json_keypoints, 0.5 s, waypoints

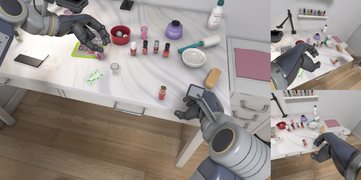R 460 -434 142, 28 53 -80, 88 -48 -1, 33, tips 15 24 124, 23 72 125, 6 73 125, -10 40 65, -21 39 59. L 574 -171 209, -6 -69 -72, -100 8 0, 23, tips 16 -29 123, 23 -67 125, 6 -67 124, -10 -40 65, -21 -39 58. Camera 168 -367 585, 58 13 -81, 24 -97 1
{"right": {"points": [426.5, -497.5, 237.9, 436.3, -421.5, 141.8, 483.1, -446.9, 141.3], "thumb": [15.3, 24.1, 124.0], "index": [23.4, 72.2, 125.2], "middle": [6.0, 72.6, 125.0], "ring": [-9.7, 40.1, 65.4], "little": [-21.1, 39.3, 59.0]}, "left": {"points": [580.7, -87.7, 295.4, 552.4, -169.0, 209.0, 595.3, -172.5, 209.0], "thumb": [15.7, -29.2, 123.0], "index": [23.3, -67.0, 124.6], "middle": [5.8, -67.4, 124.2], "ring": [-9.9, -39.9, 65.0], "little": [-21.4, -39.1, 58.5]}}

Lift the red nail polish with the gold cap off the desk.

{"right": {"points": [455.8, -486.6, 129.2, 504.5, -393.6, 63.5, 548.2, -437.1, 63.2], "thumb": [15.3, 18.7, 124.5], "index": [23.3, 75.3, 125.7], "middle": [6.0, 75.8, 125.4], "ring": [-9.8, 40.2, 66.5], "little": [-20.6, 39.6, 59.3]}, "left": {"points": [626.0, -108.6, 198.6, 584.3, -217.0, 157.5, 640.0, -223.9, 157.5], "thumb": [15.4, -21.3, 124.4], "index": [23.5, -72.7, 125.7], "middle": [5.8, -72.4, 125.4], "ring": [-9.7, -40.0, 66.5], "little": [-21.0, -39.1, 59.9]}}
